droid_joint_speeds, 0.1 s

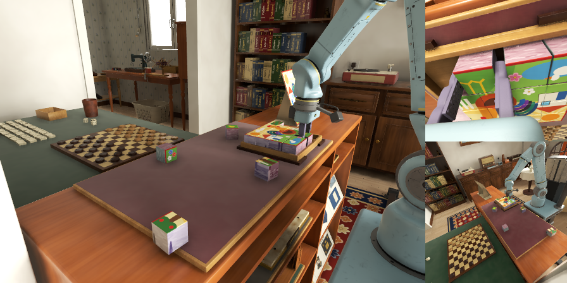R joints 20 10 -3 132 -10 44 -37, 373 -134 50, 0 0 -100, -2 100 0, 40. Torso joints 348. Base. Camera 125 609 309, 58 -74 -34, -78 -62 0

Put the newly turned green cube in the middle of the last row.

[0.00, 0.00, 0.00, 0.00, 0.00, 0.00, 0.00, 0.26, 0.000, 0.000, 0.000, 0.00]
